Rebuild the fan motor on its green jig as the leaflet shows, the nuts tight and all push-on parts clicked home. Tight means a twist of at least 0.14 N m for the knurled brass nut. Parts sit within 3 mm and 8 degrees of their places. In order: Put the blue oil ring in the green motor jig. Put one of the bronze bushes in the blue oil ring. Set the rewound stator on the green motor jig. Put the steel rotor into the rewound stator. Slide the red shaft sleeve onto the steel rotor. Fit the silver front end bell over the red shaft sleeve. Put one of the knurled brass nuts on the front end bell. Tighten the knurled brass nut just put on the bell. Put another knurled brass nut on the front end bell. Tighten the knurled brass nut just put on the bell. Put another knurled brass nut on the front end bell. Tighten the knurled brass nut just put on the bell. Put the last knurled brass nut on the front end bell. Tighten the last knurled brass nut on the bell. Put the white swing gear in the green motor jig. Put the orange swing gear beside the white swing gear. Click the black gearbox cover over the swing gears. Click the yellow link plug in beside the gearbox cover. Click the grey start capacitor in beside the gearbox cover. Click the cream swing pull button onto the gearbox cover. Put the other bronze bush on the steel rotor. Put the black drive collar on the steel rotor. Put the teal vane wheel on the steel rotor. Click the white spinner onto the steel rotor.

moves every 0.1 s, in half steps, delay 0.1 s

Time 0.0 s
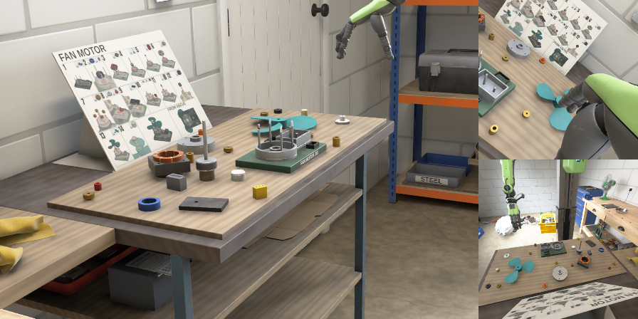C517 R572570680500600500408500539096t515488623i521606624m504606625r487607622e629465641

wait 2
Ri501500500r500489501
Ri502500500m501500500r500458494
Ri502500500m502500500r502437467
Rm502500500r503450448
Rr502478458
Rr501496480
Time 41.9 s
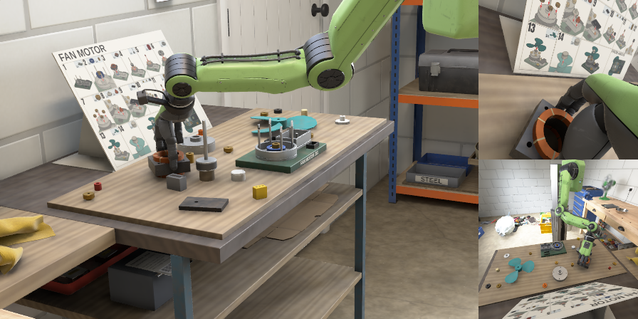C517 R459613625500600500469500595070t515505625i523590626m506590625r490541563e541560602

Ri499480499r500500497
hold
Rr500500497
R500496500
R500476500502506500500
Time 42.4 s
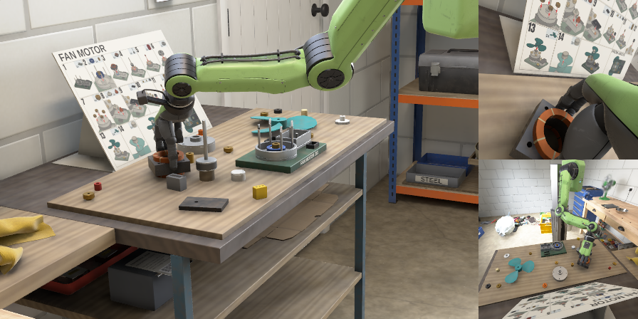C517 R459613625500600500469500595070t515506625i523590626m506591625r490541559e541560602

R500450500504510501500m500481497r500501498
R498420500504514501500
R501402496504516499500
R500396488504512499500r500501498
R497402479
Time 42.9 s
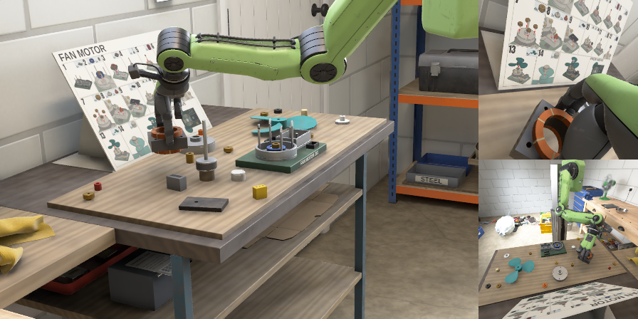C517 R459594624501600503480498598070t515505625i524590626m507590625r490542557e538556605

R496416461500492498500
R494432444500478498500
R495450439500472500500
R495462443500472500500
R495472453498476500500
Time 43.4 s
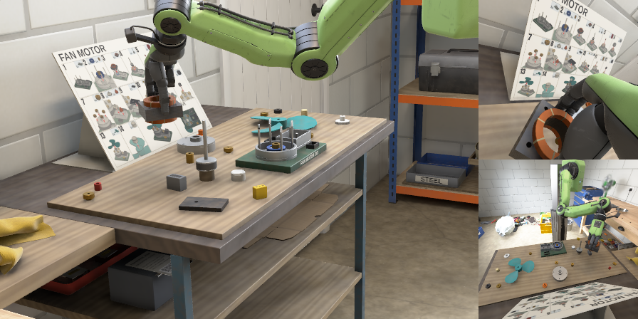C517 R457579612501600503463497593070t515505625i524590626m507590625r490542556e535556603

R496478463498482500500
R497486479500490500500
hold
R501494496
hold
hold
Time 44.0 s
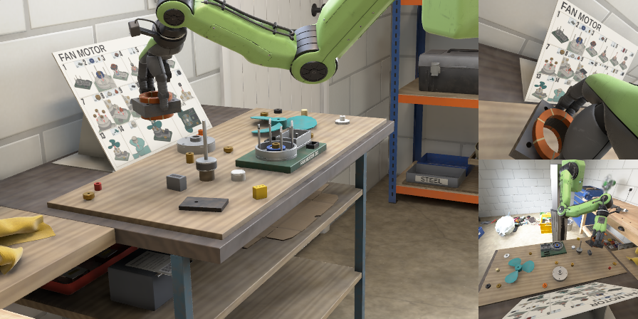C517 R457577607501600503456498590070t515505625i524590626m507590625r490542556e534556601

R500494498500500500500 B495500508
R500494498 B486500522
R503494496 B475499540
B467498554
R505490495 B460498565
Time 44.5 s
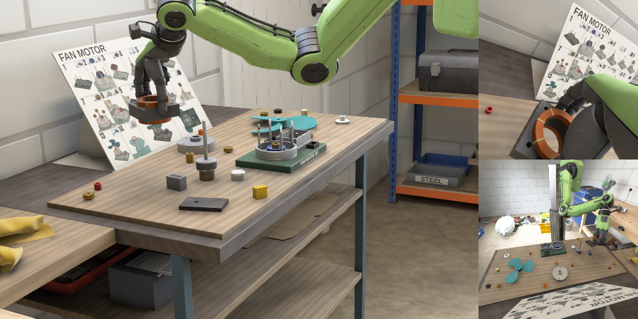C517 R456577597501600503449498586070t515505625i524590626m507590625r490542556e535556598

B456497570
B455497572
B457497569
B461498563
B467498553
